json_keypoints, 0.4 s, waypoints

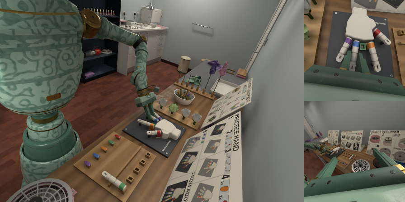R 370 -356 361, 69 70 -20, 72 -70 5, 110. L 459 342 49, 60 -2 -80, -4 -100 -1, 21. Base. Camera 802 -255 572, -44 73 -53, 78 60 18
{"right": {"points": [287.1, -439.6, 385.0, 323.4, -310.8, 358.1, 416.5, -401.3, 364.6]}, "left": {"points": [387.2, 343.9, 145.2, 457.8, 321.3, 48.7, 459.6, 362.1, 49.0]}, "base": [0.0, 0.0, 0.000]}

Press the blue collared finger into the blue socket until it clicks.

{"right": {"points": [287.0, -439.6, 385.0, 323.2, -310.8, 358.2, 416.4, -401.2, 364.7]}, "left": {"points": [400.1, 342.7, 168.0, 470.6, 316.3, 72.3, 472.3, 357.1, 71.1]}}
